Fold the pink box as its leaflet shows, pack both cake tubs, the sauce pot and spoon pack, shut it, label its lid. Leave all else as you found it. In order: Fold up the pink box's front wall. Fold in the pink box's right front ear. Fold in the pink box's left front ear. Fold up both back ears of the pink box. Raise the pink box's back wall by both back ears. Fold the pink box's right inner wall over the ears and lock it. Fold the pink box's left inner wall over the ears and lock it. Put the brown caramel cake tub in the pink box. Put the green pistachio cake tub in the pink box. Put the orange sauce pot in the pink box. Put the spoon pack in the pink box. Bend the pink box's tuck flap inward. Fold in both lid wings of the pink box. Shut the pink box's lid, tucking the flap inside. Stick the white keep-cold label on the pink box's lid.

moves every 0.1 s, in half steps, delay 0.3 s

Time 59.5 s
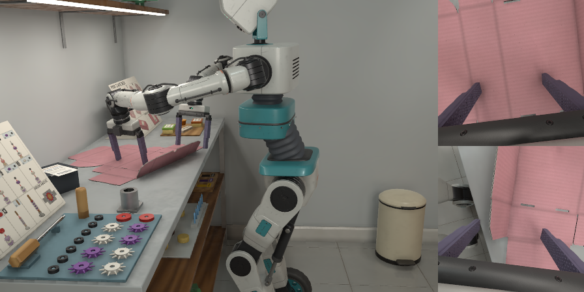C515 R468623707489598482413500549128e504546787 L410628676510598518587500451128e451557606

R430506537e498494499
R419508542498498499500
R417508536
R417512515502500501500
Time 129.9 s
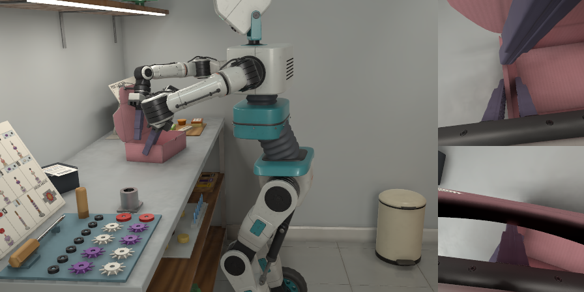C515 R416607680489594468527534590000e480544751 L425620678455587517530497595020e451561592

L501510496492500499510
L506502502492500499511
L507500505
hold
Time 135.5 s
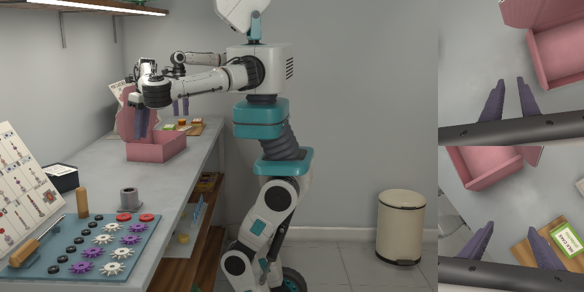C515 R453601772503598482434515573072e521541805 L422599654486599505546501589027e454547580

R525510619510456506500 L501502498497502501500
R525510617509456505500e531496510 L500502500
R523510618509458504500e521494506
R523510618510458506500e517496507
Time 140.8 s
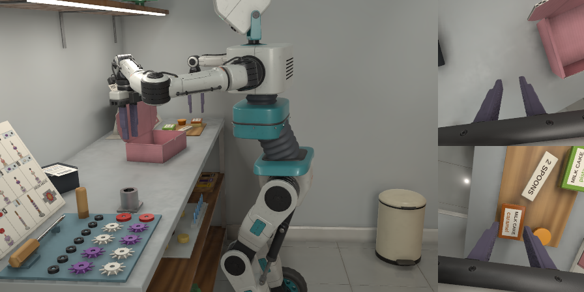C515 R466610837500600500400500503049e537542811 L417597646500600500553500585036e453544582

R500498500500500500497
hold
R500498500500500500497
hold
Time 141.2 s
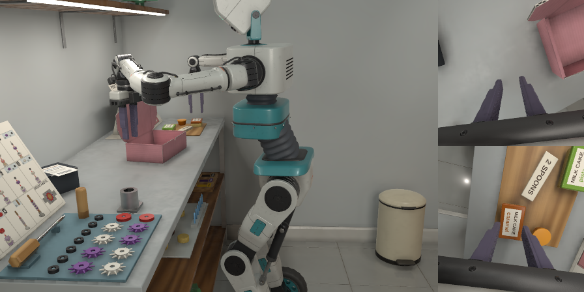C515 R466610837500600500400500503043e537542811 L417597646500600500553500585036e453544582

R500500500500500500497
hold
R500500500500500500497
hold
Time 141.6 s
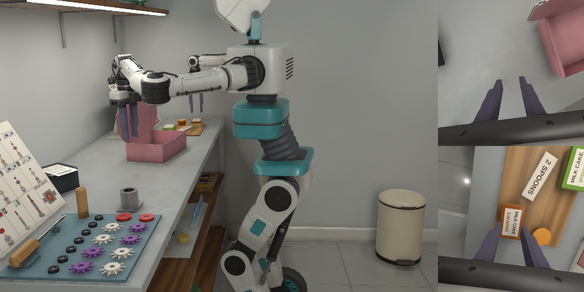C515 R466609837500600500400500503037e537542811 L417597646500600500553500585036e453544582

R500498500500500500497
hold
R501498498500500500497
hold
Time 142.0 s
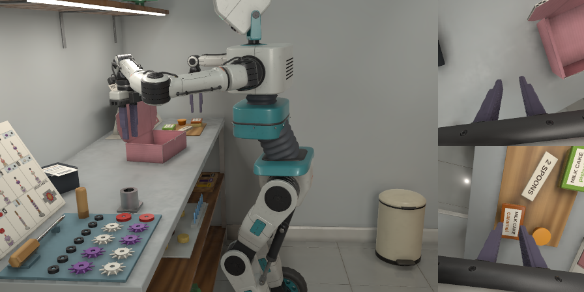C515 R466609837500600500400500503031e537542811 L417597646500600500553500585036e453544582

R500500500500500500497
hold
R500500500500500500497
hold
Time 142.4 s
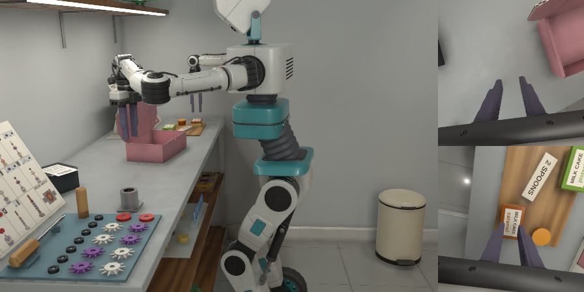C515 R467609837500600500400500503025e537542811 L417597646500600500553500585036e453544582

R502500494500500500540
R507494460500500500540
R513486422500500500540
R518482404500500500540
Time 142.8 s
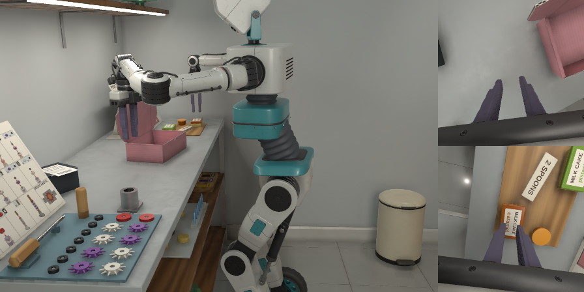C515 R467609836500600500400500503022e537542811 L417597646500600500553500585036e453544582

R517484408500502500537
R511490444
R503496482
hold
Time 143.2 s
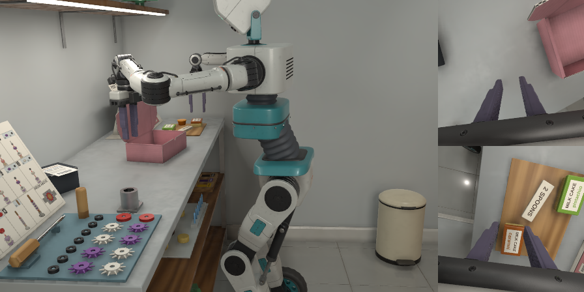C515 R469606820500600501400500503062e544541812 L417597646500600500553500585036e453544582

hold
hold
hold
R494532498500504500500
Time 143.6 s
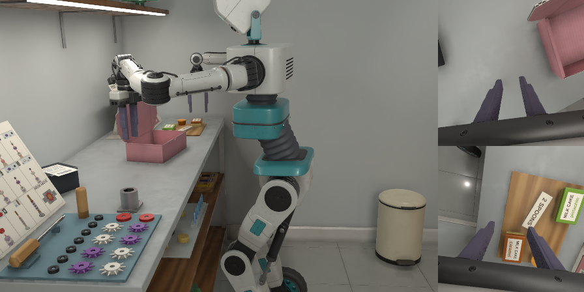C515 R470605815500600500400500504069e546541813 L417597646500600500553500585036e453544582

R487562495500506500500
R486566497500506500500
R492556499500504500500
R498548499e492504499
R498542499e496506499
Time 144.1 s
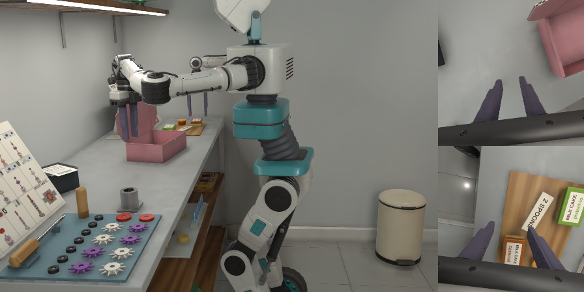C515 R469612814500600500400500507069e544543812 L417597646500600500553500585036e453544582

R498522499e498506499
hold
hold
R500500500500500500497
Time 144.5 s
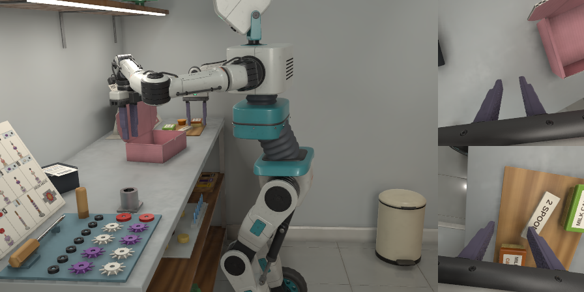C515 R468623814500600500400500509069e542545812 L417596646500600500553500585036e453544582

hold
hold
hold
R500500500500500500497
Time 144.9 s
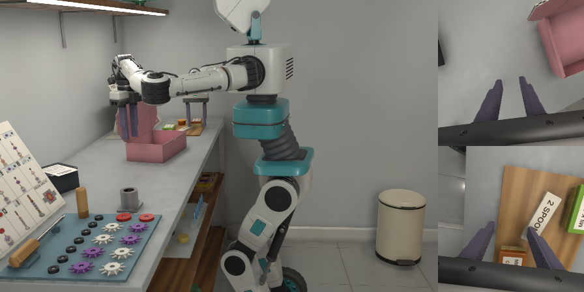C515 R468624814500600500400500508069e542546812 L417597646500600500553500585036e453544582

hold
R500500500500500500497
hold
R500500500500500500497
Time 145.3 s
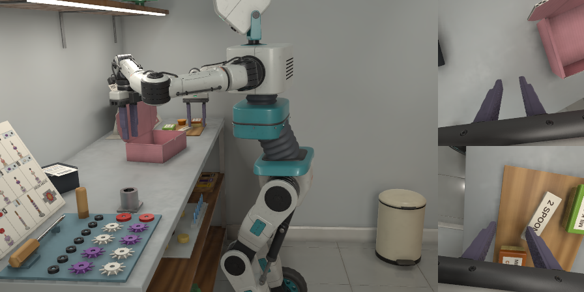C515 R468624814500600500400500508063e542546812 L417597646500600500553500585036e453544582

hold
R500500500500500500497
hold
R500500500500500500497
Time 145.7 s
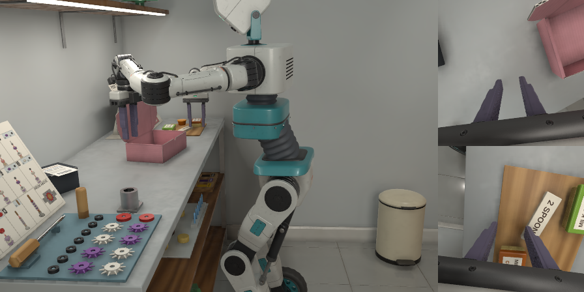C515 R468624814500600500400500508057e542546812 L417597646500600500553500585036e453544582

hold
R500500500500500500497
hold
R500500500500500500497
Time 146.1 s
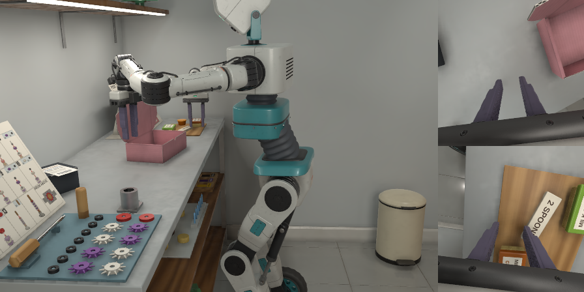C515 R468624814500600500400500508051e542546812 L417597646500600500553500585036e453544582

hold
R500500500500500500497
hold
R500500500500500500497
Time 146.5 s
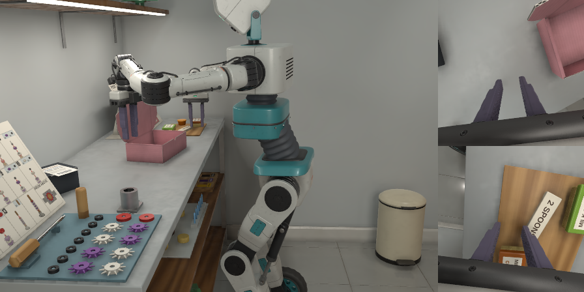C515 R468624814500600500400500508045e542546812 L417597646500600500553500585036e453544582

hold
R500500500500500500497
hold
R500500500500500500497
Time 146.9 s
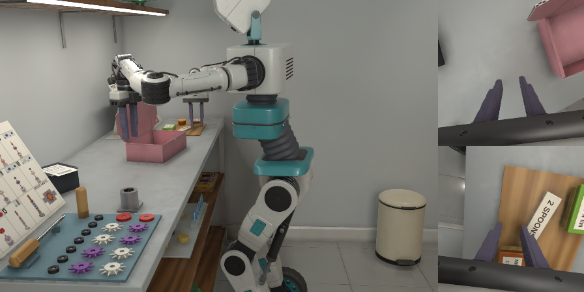C515 R468624814500600500400500508039e542546812 L417597646500600500553500585036e453544582

hold
R500500500500500500497
hold
R500500500500500500497
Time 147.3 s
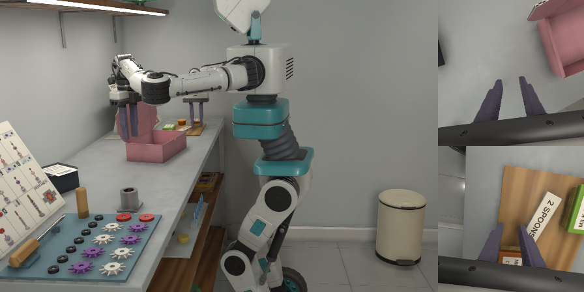C515 R468624814500600500400500508033e542546812 L417597646500600500553500585036e453544582

hold
R500500500500500500497
hold
R500500500500500500497
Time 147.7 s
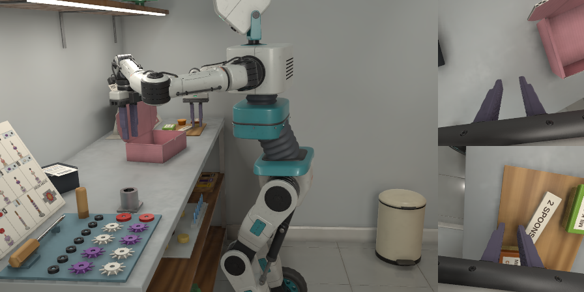C515 R468624814500600500400500508027e542546812 L417597646500600500553500585036e453544582

hold
R500500500500500500497
hold
R500500500500500500497
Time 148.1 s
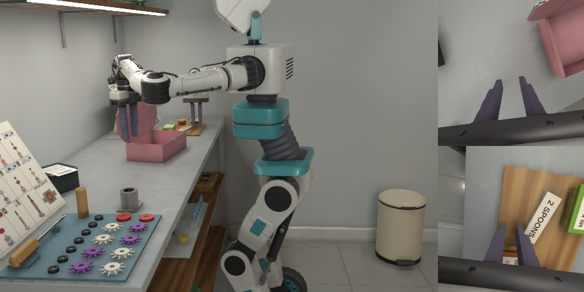C515 R468624814500600500400500508021e542546812 L417597646500600500553500585036e453544582

hold
R500500500500500500497
hold
R500500500500500500497
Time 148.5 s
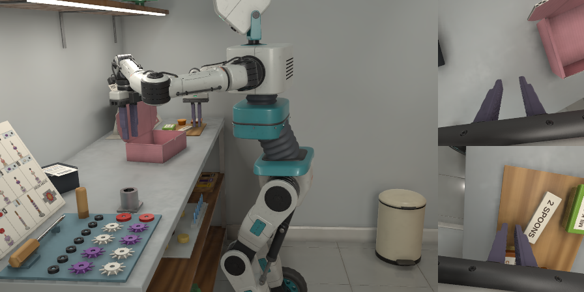C515 R468624814500600500400500508015e542546812 L417597646500600500553500585036e453544582

hold
R500500500500500500497
hold
R500494500
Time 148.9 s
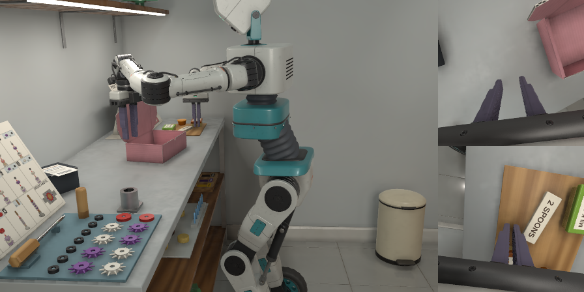C515 R468624814500600500400500508007e542546812 L417597646500600500553500585036e453544582

R500470500
R498444499
R497434501
R497438501
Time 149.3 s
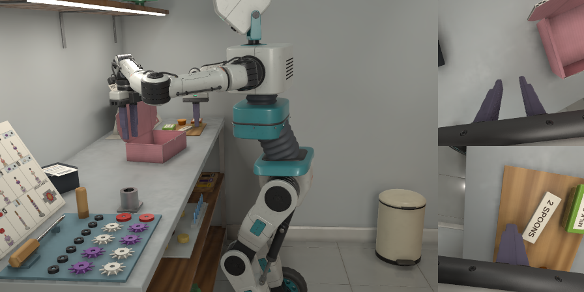C515 R468623814500600500400500508000e542545812 L417597646500600500553500585036e453544582

R500462500
hold
hold
hold
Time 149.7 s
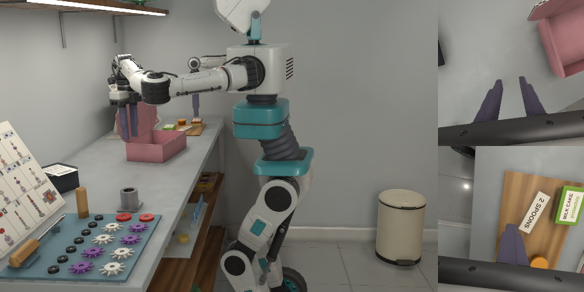C515 R467609814500600500400500508000e542542812 L417597646500600500553500585036e453544582

hold
R498498523500500500540
R498494544500498500540
R498492551500494500540
R498490551500494500540
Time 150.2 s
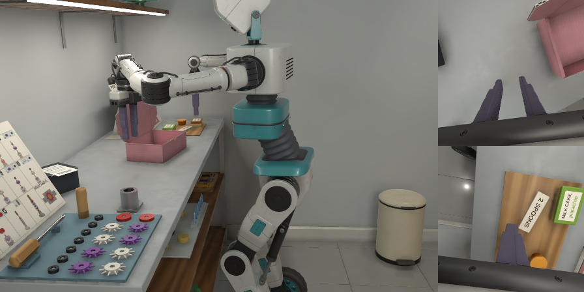C515 R467609815500600500400500508000e542542812 L417597646500600500553500585036e453544582

R498490551500496500540
R497492552502496501523
R497492552502496501500
R497492546500496500500
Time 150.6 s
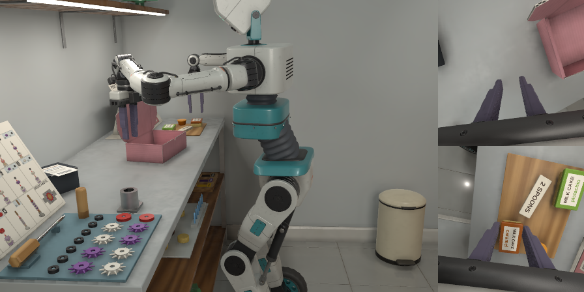C515 R467607826500600499400500505059e541542812 L417597646500600500553500585036e453544582

R499494530
hold
hold
R500502500502500501500
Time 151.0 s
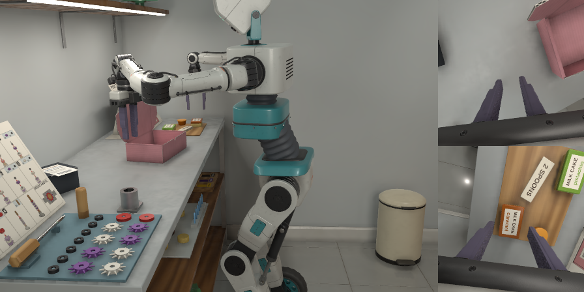C515 R466605837500600499400500502072e537541811 L417597646500600500553500585036e453544582

R500502500
hold
R500504500
R500530500e497502501
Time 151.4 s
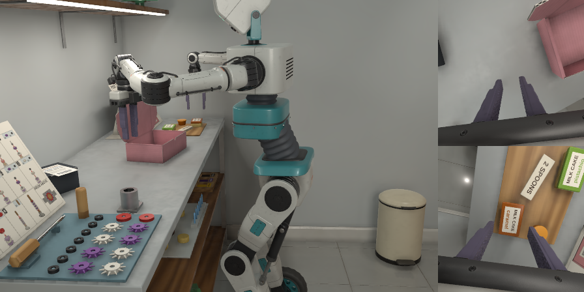C515 R466605837500600500400500502072e536541811 L417597646500600500553500585036e453544582

R500558500
R498564499
R498556499
R500548500
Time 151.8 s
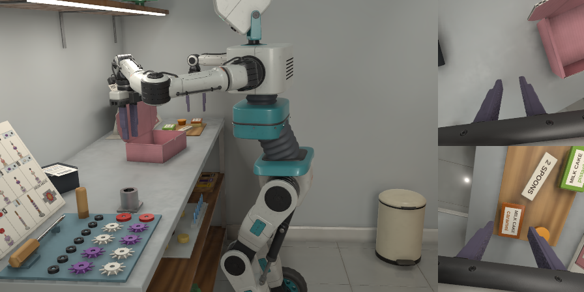C515 R466610837500600500400500502072e537542811 L417597646500600500553500585036e453545582

R500540500
R500524500
hold
hold
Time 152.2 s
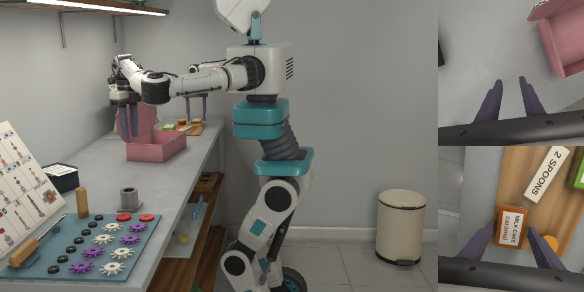C515 R466622837500600500400500502072e536546811 L417597646500600500553500585036e453545582

R500500500500502500497
R500500500
hold
hold
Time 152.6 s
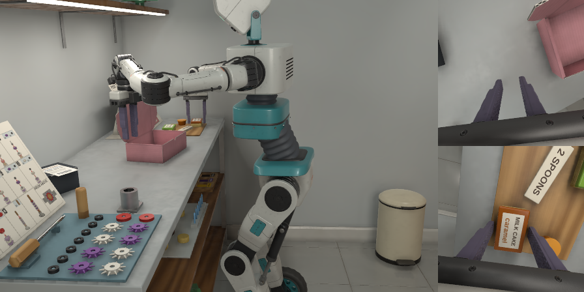C515 R466624837500600500400500502072e536547810 L417597646500600500553500585036e453545582

R500500500500500500497
hold
R500500500500500500497
hold
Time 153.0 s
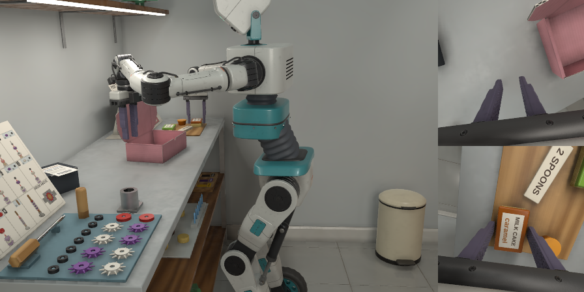C515 R466624837500600500400500503065e536547810 L417597646500600500553500585036e453545582

R500500500500500500497
hold
R500500500500500500497
hold
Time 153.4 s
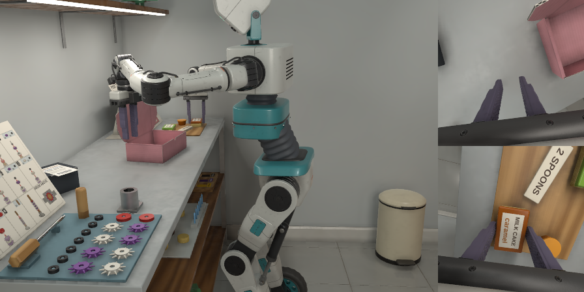C515 R466624837500600500400500503059e536547810 L417597646500600500553500585036e453545582

R500500500500500500497
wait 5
R500480500
R500460500
R500452500
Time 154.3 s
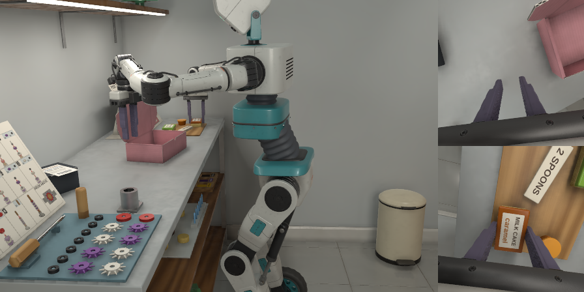C515 R466624837500600500400500503058e536547810 L417597646500600500553500585036e453545582

R500454500
R500454500
R500458500
R500474500
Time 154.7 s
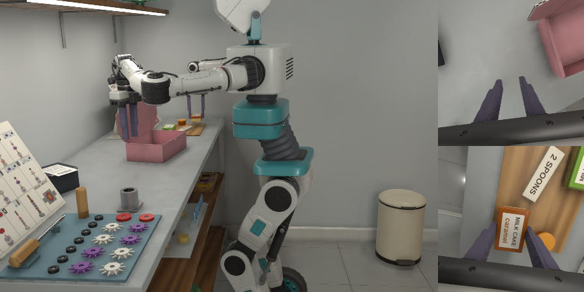C515 R466616837500600500400500503058e536545811 L417597646500600500553500585036e453545582

hold
hold
hold
R490494449500518500500e506494502
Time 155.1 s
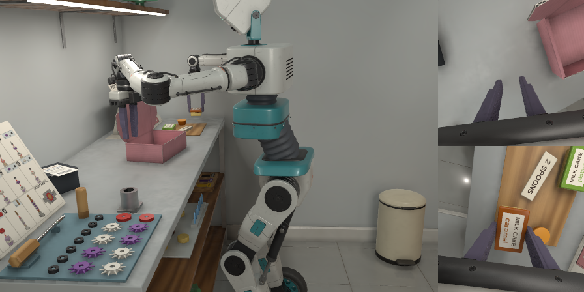C515 R466609837500600500400500503058e537542811 L417597646500600500553500585036e453545582

R477488399500536500500e506488502
R474484380500542500500
R475486381498544499500
R475488381498546499500
R475488381498544499500
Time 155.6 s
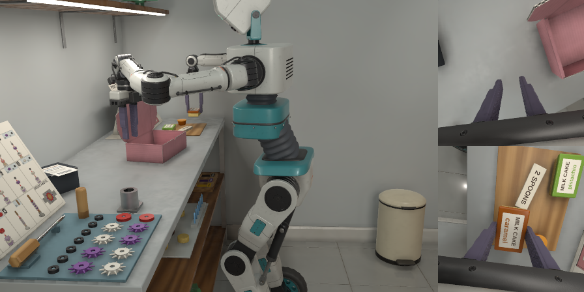C515 R464608826500600500401500516058e537541811 L417596646500600500553500585036e453544582

R475486381498544499500
R475486381498544499500e453494484
R475488383498544499500e446490479
R475486383500544500500
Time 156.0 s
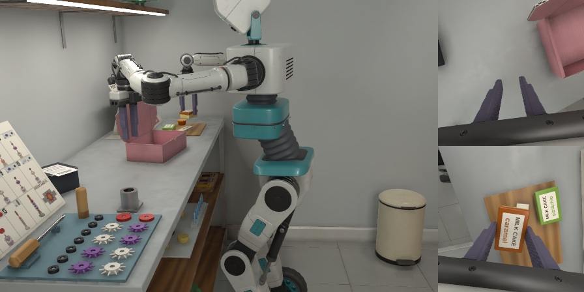C515 R458605800500600500412500548058e533541810 L417597646500600500553500585036e453544582

R475488383500544500500
R472488384497544501500
R469492387498544499500
R464494387498544499500e426494443
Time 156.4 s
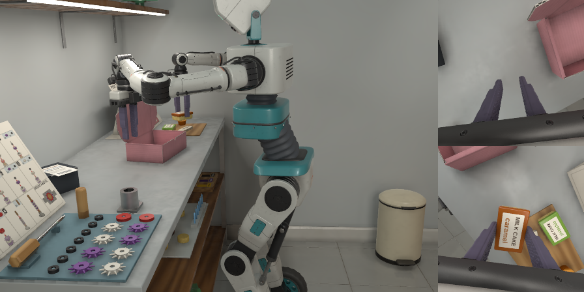C515 R453602774500600501433500574058e520540805 L417597646500600500553500585036e453544582

R458496387499542502500e425494434
R455498390499540502500e428496427
R452500391498540499500e432498420
R450500392497542501500e437494409
